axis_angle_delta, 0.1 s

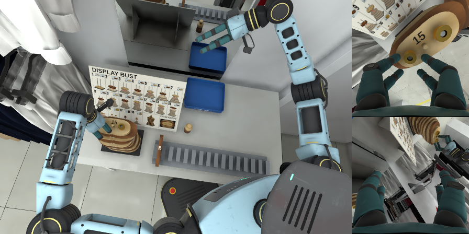R 583 -84 476, 23 74 -64, -52 65 56, 112, tips 19 -66 131, 19 66 131, -19 66 131, -19 -66 131. L 481 357 268, 0 0 -100, -92 -38 0, 40, tips 19 29 131, 19 -27 131, -19 -23 131, -19 23 131. Base. Camera 203 226 1006, 28 -20 -94, -35 -93 9

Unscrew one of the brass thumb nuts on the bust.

right position: 0.1 -0.1 -0.1; rotation: 0.20 0.94 0.26 0.1; thumb: 0.0 0.0 0.0; index: 0.0 0.0 0.0; middle: 0.0 0.0 0.0; ring: 0.0 0.0 0.0
left position: 1.3 0.0 -0.1; rotation: 0.00 0.00 -1.00 40.5; gripper: 2.9; thumb: 0.0 -0.7 -0.1; index: 0.0 0.9 -0.2; middle: 0.0 0.9 -0.2; ring: 0.0 -0.9 -0.2
base: 0.0 0.0 0.0
